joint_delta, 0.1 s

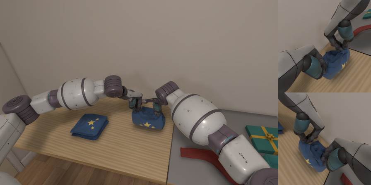R joints 136 40 -93 92 79 -59 30, 879 -90 146, 1 1 -100, 89 45 2, 0, tips 19 56 150, 31 67 154, 6 69 155. L joints 127 35 -80 97 62 -75 52, 860 37 145, 2 -1 -100, -98 21 -2, 0, tips 22 -58 149, 27 -70 154, 5 -69 153. Torso joints 271. Camera 226 -302 752, 75 37 -56, 42 -91 -4

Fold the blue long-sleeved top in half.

R506477499459520488474500t507526487i498477489m501487493 L507485502459521497470500t504477489i502522490m501510495 T498
